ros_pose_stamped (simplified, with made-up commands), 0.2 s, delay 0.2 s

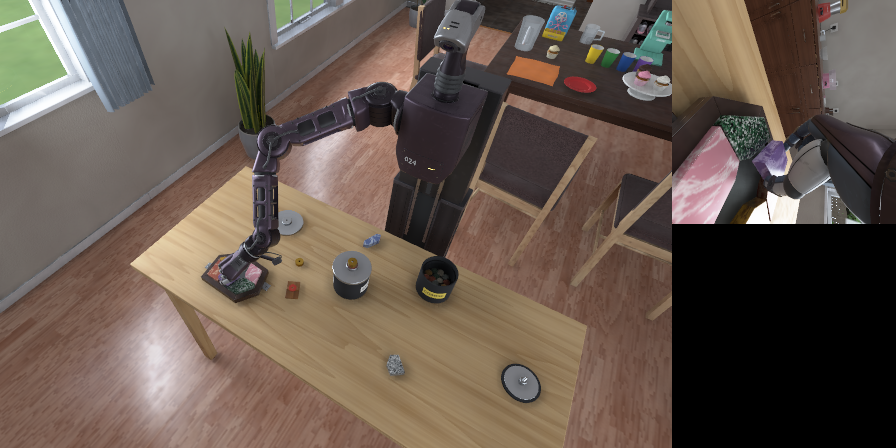R 552 -389 50, 0 -59 -81, 100 0 1, 23, tips 13 15 104, 13 64 105, 5 38 53, -9 36 47, -18 35 43. Base. Camera 934 211 1049, -56 -33 -76, -53 85 2
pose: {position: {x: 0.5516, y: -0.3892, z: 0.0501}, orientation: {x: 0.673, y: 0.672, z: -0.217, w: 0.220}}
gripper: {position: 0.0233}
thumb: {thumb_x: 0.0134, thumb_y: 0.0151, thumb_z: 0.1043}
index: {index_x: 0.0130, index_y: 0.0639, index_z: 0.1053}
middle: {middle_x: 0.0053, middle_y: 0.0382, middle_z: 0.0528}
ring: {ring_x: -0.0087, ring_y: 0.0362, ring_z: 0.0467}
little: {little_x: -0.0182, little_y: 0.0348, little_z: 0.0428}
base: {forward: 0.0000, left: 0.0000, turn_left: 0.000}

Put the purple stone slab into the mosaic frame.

pose: {position: {x: 0.5514, y: -0.3889, z: 0.0412}, orientation: {x: 0.672, y: 0.673, z: -0.216, w: 0.220}}
gripper: {position: 0.0082}
thumb: {thumb_x: 0.0139, thumb_y: 0.0354, thumb_z: 0.1002}
index: {index_x: 0.0144, index_y: 0.0440, index_z: 0.1003}
middle: {middle_x: 0.0054, middle_y: 0.0382, middle_z: 0.0529}
ring: {ring_x: -0.0090, ring_y: 0.0356, ring_z: 0.0470}
little: {little_x: -0.0179, little_y: 0.0347, little_z: 0.0429}
